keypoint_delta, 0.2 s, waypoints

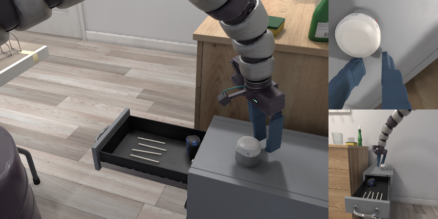R 258 580 724, 20 97 9, -40 0 92, 37. Camera 720, -1 55 83, 100 2 0

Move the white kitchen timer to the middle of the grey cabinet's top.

R485501507519500456483500544
